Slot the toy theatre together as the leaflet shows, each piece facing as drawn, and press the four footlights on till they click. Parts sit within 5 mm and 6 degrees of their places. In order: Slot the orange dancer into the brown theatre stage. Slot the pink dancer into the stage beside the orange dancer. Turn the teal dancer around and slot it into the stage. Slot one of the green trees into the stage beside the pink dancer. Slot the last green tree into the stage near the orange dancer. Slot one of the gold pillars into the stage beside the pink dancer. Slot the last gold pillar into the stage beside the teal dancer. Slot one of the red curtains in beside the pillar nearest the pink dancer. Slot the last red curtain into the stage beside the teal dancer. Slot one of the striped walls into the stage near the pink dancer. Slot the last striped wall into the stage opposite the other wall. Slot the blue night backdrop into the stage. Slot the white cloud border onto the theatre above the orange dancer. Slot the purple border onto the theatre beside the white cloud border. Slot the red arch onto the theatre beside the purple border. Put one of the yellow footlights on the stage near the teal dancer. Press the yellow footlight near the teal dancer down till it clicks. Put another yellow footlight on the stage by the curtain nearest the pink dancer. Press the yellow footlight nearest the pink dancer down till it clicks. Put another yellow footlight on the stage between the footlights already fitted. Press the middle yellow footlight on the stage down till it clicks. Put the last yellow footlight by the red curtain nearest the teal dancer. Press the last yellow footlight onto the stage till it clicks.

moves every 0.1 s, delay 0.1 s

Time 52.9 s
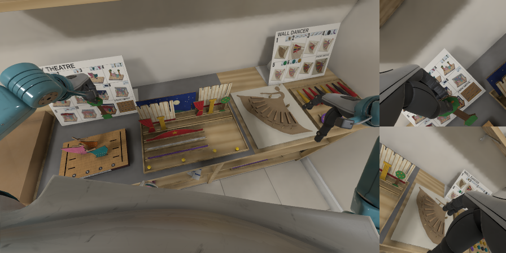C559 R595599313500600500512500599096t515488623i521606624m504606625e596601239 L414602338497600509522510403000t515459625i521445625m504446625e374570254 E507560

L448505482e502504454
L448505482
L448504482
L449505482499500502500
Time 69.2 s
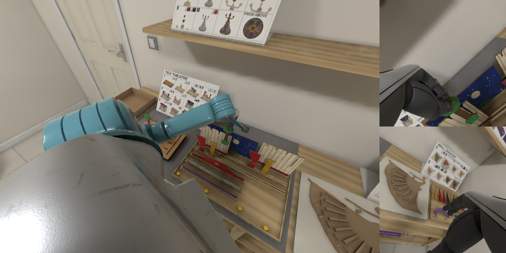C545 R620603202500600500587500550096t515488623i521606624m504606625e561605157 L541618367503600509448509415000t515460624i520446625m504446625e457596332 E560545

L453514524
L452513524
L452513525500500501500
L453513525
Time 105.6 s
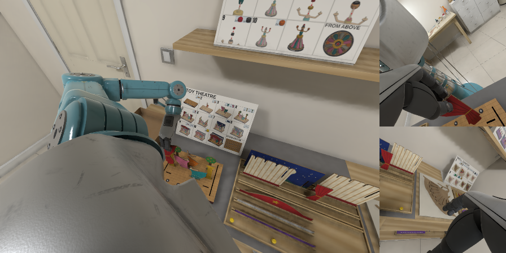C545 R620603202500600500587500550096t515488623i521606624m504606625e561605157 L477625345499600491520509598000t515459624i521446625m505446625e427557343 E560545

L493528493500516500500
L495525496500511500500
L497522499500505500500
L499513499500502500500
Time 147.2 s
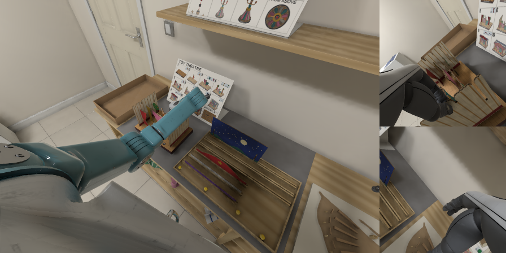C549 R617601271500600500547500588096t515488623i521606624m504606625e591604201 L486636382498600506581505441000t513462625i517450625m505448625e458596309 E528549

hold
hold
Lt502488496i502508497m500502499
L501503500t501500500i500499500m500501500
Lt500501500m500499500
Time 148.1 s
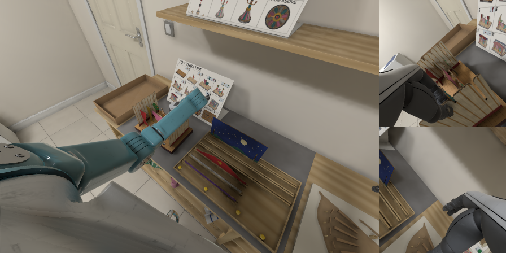C549 R617601271500600500547500588096t515488623i521606624m504606625e591604201 L486637382498600506581505441004t513466625i517448626m505446625e459596309 E528549

L501477500500501500500t502504499i502490500
L507475498501504500500t501501500i503493500
L514479496501509500500
L521488494500513501500t501498500i502500500
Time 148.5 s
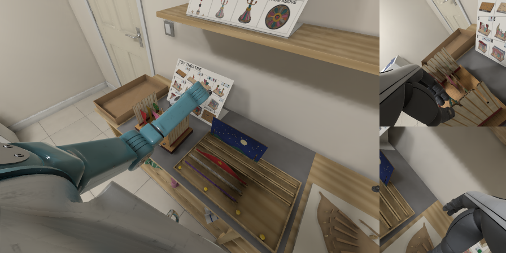C549 R617601271500600500547500588096t515488623i521606624m504606625e591604201 L488628381498600507578506438015t514469624i519438625m504440625e458595310 E528549

L525498494500516501500i502501500e500501499
L528503493501518500500e499502497
L527503493501518500500e499503496
L527503492501518500500
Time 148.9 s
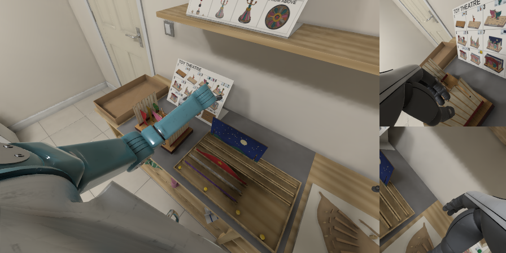C549 R617602271500600500548500588096t515488623i521606624m504606625e591604201 L499627379499600508560507421013t515468624i521439625m505440625e459595309 E528549

L528503492501518500500
L528503493501518501500
L528503493501518501500
L528503493501518500500
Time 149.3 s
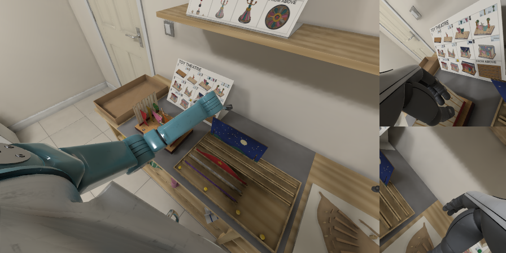C549 R617602271500600500547500588096t515488623i521606624m504606625e591604201 L511628376500600510537509407013t515468624i521439625m505440625e459596308 E528549

L528503492501518500500
L527503493501517500500
L527503493501518500500
L527502493501518500500
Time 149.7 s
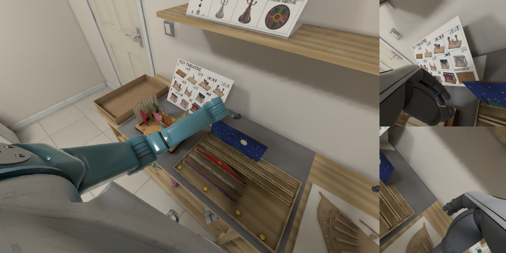C549 R617602271500600500548500588096t515488623i521606624m504606625e591604201 L523629372502599511511511401013t515468624i521439625m505440625e461597307 E528549

L527502493501518500500e503496504
L528503493501518500500
L527504493501518500500
L528503492501518500500
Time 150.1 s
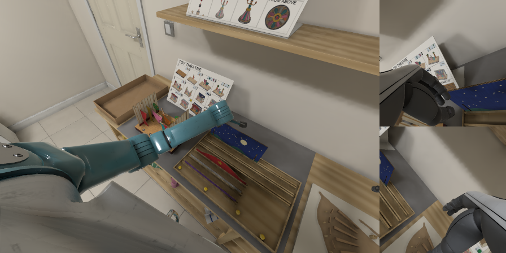C549 R617602271500600500548500588096t515488623i521606624m504606625e591604201 L535631369504599512483512402013t515468624i521439625m505440625e462595308 E528549

L527502493500517500500
L527502493500517500500
L527503493501518500500
L527503493501518500500
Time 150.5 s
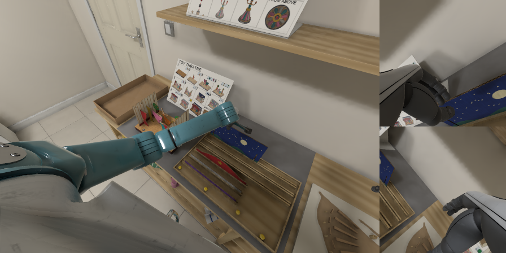C549 R617602271500600500548500588096t515488623i521606624m504606625e591604201 L547632366507599511458513410013t515468624i521439625m505440625e466594309 E528549

L525502494501516500500
L521502494501513500500
L515502496501510500500
L507501498
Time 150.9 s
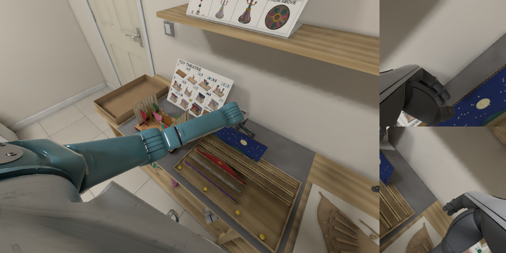C549 R617602271500600500548500588096t515488623i521606624m504606625e591604201 L557633363508599511439514422013t515468624i521439625m505440625e470591310 E528549

L502500499
hold
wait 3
L500505503500501500500
L500511505500502500500
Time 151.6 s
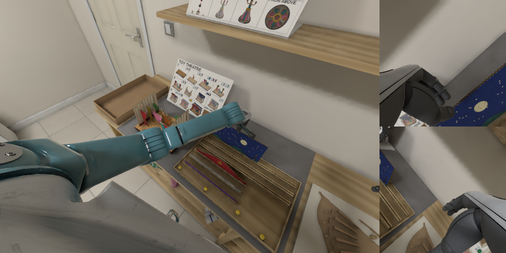C549 R617602271500600500547500588096t515488623i521606624m504606625e591604201 L558633363509599511438514423013t515468624i521439625m505440625e471590310 E528549

L501516504
L500518502
L500517500
L500513500t500498500i500502500m500502500
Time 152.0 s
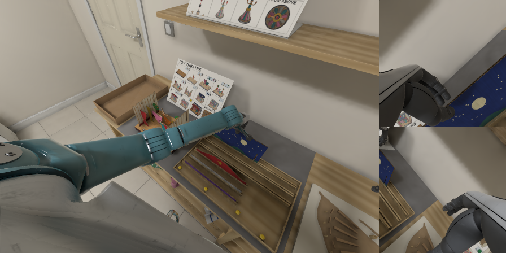C549 R617602271500600500548500588096t515488623i521606624m504606625e591604201 L559639365509599511436514424013t515468624i521439625m505440625e473590310 E528549

L500507500499500501500t500496500i500504500m500505500
L500502500498500501500i500505500
Lt500496500i500505500m500505500
L500499500499500501500t500496500i500505500m500505500
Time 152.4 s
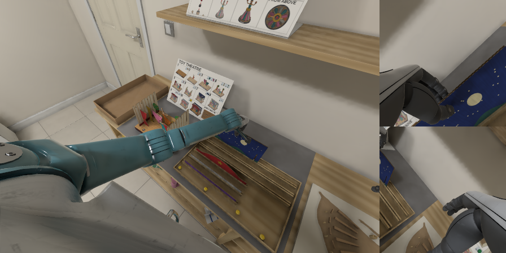C549 R617602271500600500547500588096t515488623i521606624m504606625e591604201 L559643364508599510436513424006t515465624i521443625m505443625e474590309 E528549

L500500501499500502500i500505500m500505500
L500499501498500502500t500500499i500501500m500500499
L500491500t501493497i499504498m500501498
L500482500t501486495i499508496m500503497
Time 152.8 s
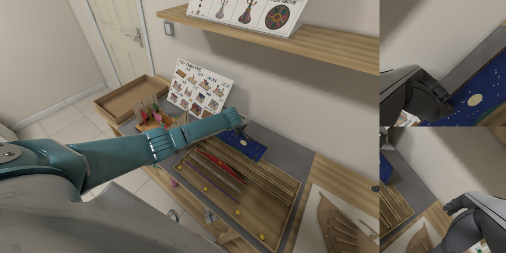C549 R617602271500600500548500588096t515488623i521606624m504606625e591604201 L559642365506600508436510424001t515463625i521447626m504447626e475589310 E528549

L500474500t502483494i499511495m500506498e493495509
L500470500e494493510
L500471500m500506497
L500475500
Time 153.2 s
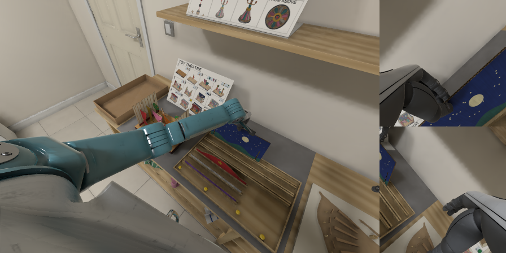C549 R617601271500600500547500588096t515488623i521606624m504606625e591604201 L559632364506600507436510424000t515461623i521447625m504447625e473587313 E528549

L500485500
hold
L500500500
hold
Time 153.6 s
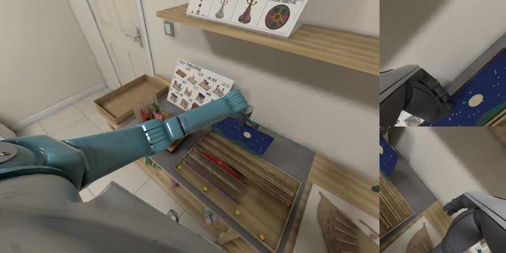C549 R617602271500600500547500588096t515488623i521606624m504606625e591604201 L559625364506600507436509424000t515461623i521447625m504447625e473585314 E528549

hold
hold
Le497497504
Le494490511
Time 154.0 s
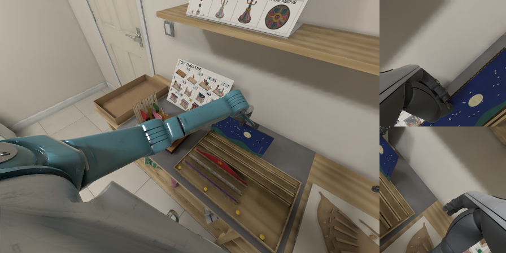C549 R617602271500600500547500588096t515488623i521606624m504606625e591604201 L559625364506600507436509424000t515461623i521447625m504447625e473585314 E528549

L500499501e492485515
Le493482516
L500500500e494481515
Le495480514
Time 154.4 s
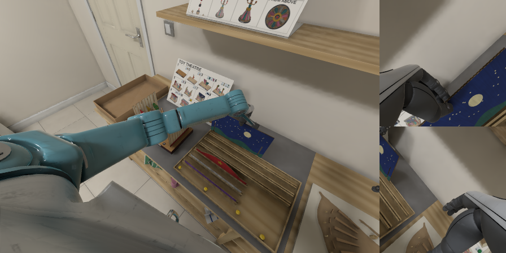C549 R617601271500600500547500588096t515488623i521606624m504606625e591604201 L559625364506600507436510424000t515461623i521447625m504447625e470580320 E528549

Le496479513
Le497479512
Le499480510
hold
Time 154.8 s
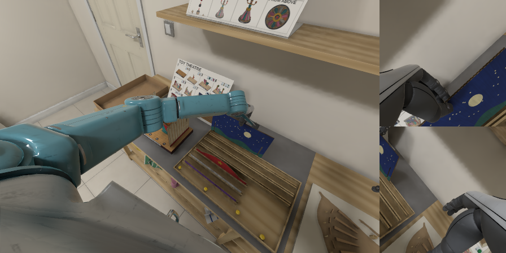C549 R617601271500600500548500588096t515488623i521606624m504606625e591604201 L559625364506600507436510424000t515461623i521447625m504447624e469571326 E528549

hold
L500500500t501485494m501505498
hold
hold
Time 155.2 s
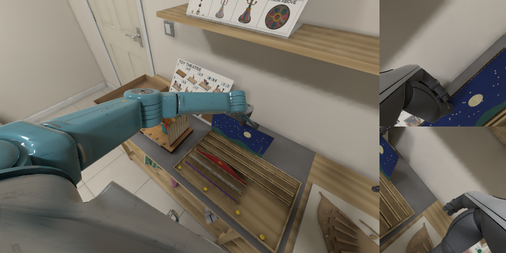C549 R617601271500600500547500588096t515488623i521606624m504606625e591604201 L559625365506600507436509424000t515461623i521447625m504447625e469568327 E528549

L492492504e490494505
L482484510e481489510
L472476515
L467471518
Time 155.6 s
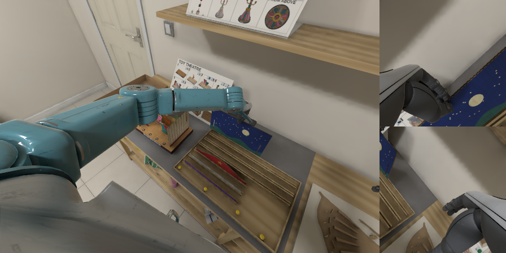C549 R617602271500600500547500588096t515488623i521606624m504606625e591604201 L555622367506600507436509424000t515461623i521447625m505447625e465566329 E528549

L465468519
L464467520500499500500
L463467520
L464467520e469479505
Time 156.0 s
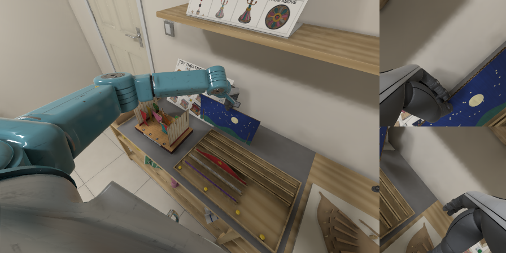C549 R617602271500600500547500588096t515488623i521606624m504606625e591604201 L540609375506600508436510424000t515461623i521447625m505447625e450560334 E528549

L463469521
L462472521
L459479523500499501500
L456487524
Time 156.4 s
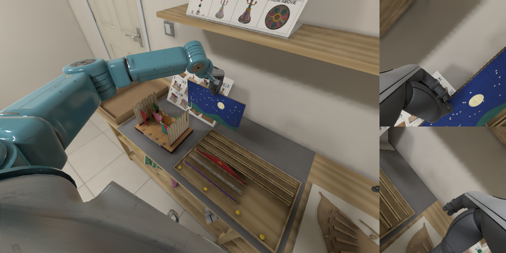C549 R617602271500600500547500588096t515488623i521606624m504606625e591604201 L524595384506600508436510423000t515461623i521447625m505447625e437552335 E528549

L455492525
L454494526
L454495526500499500500e477493494
L454494525e479492494
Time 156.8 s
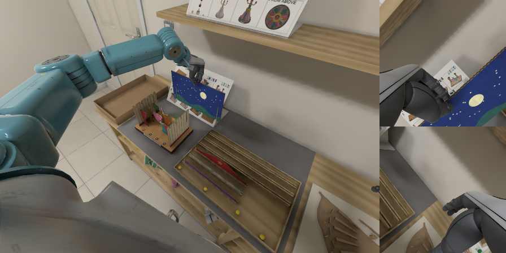C549 R617602271500600500547500588096t515488623i521606624m504606625e591604201 L504591395505600508437509423000t515461623i521447625m505447625e425550333 E528549

L454494525
L455495525500499501500
L456496525
L459497523
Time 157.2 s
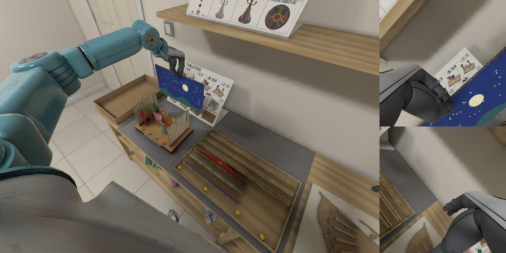C549 R617602271500600500547500588096t515488623i521606624m504606625e591604201 L485588406505600508438509422000t515461623i521447625m505447625e418547330 E528549

L472504516501499500500
L486511508
L495509503
hold
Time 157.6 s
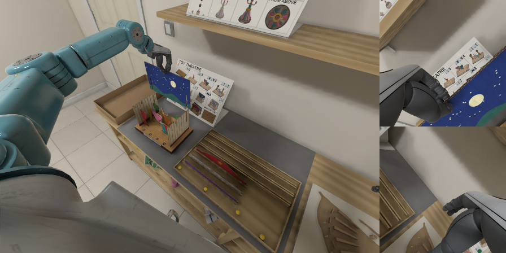C549 R617602271500600500547500588096t515488623i521606624m504606625e591604201 L472590413505599509439510422000t515461623i521447625m505447625e416548330 E528549

hold
hold
hold
hold
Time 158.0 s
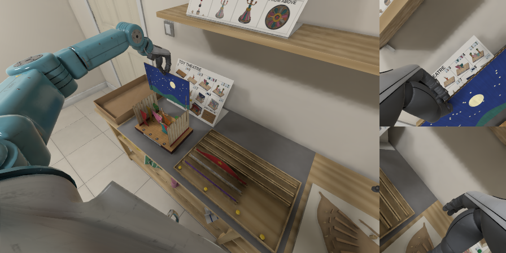C549 R617602271500600500547500588096t515488623i521606624m504606625e591604201 L472591413505599509439510422000t515461623i521447625m505447625e416548330 E528549

L501499499
hold
hold
hold
L499507500500500501500
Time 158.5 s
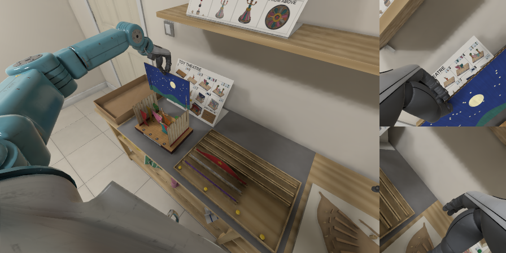C549 R617602271500600500547500588096t515488623i521606624m504606625e591604201 L472590413505599509439510422000t515461623i521447625m505447625e416548329 E528549

L498513500501499501500
L499516500
L499515500500499500500
L500516499501499500500
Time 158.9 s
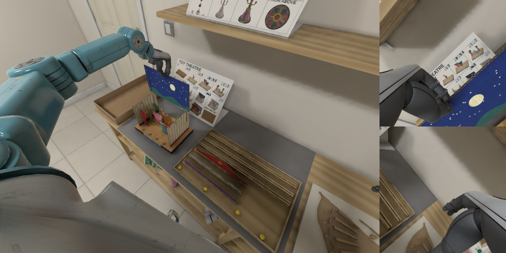C549 R617602271500600500547500588096t515488623i521606624m504606625e591604201 L471595413504599510439510421000t515461623i521447625m505447625e416550329 E528549

L500517498
L500520498501500500500
L500522499501500500500e500505499
L500526499
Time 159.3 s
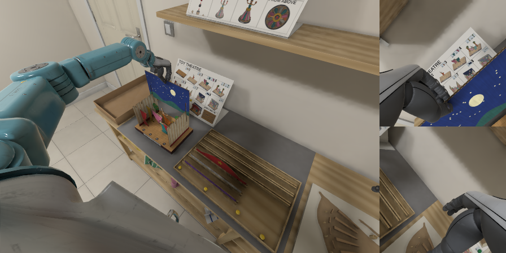C549 R617602271500600500547500588096t515488623i521606624m504606625e591604201 L471603412504599511440511421000t515461623i521447625m505447625e415553328 E528549

L500527500
L500523500
L500517500
L500513500
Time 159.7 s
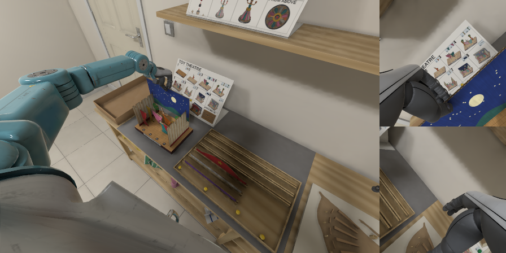C549 R617601271500600500547500588096t515488623i521606624m504606625e591604201 L471613412504599511440511421000t515461623i521447625m505446625e417556328 E528549

L500511500
L500507500
hold
hold
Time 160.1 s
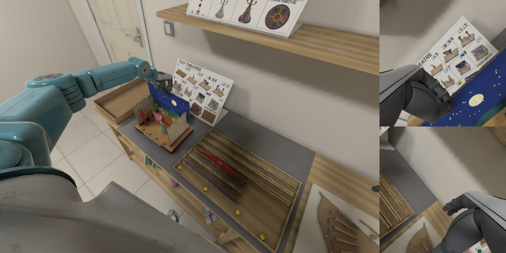C549 R617601271500600500547500588096t515488623i521606624m504606625e591604201 L471618412504599511440511421000t515461623i521447625m505447625e418558328 E528549

hold
L500509500
L500519500
L500525500
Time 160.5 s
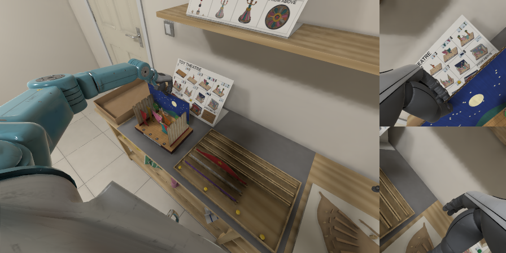C549 R617601271500600500547500588096t515488623i521606624m504606625e591604201 L471621412504599511440511421000t515461623i521447625m505447625e418559328 E528549

L500526500
L500524500
L500521500t501486495m500506497
L500517500
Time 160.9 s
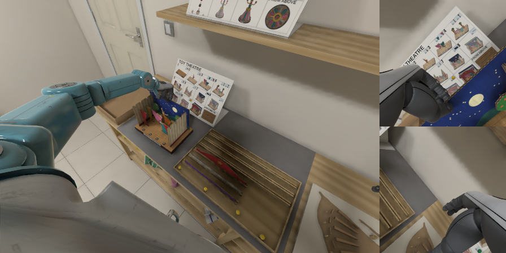C549 R617601271500600500547500588096t515488623i521606624m504606625e591604201 L471631412504599511440511421000t515461623i521447625m505447625e422564328 E528549

L499513500
L500507500
hold
hold
